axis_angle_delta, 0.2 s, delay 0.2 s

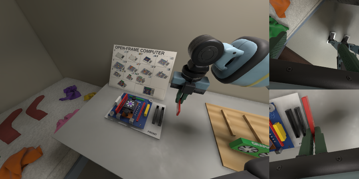R 446 -251 151, 0 -1 -100, -53 -85 1, 6. L 358 460 103, -1 0 -100, 0 -100 0, 110. Base. Camera 220 -15 443, 74 -13 -66, -17 -99 0

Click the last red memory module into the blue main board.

right position: 3.5 9.6 -0.1; rotation: 0.72 0.18 -0.67 0.7; gripper: 0.0
left position: 0.0 0.0 0.0; rotation: -0.99 -0.11 0.05 0.1
base: 0.0 0.0 0.0
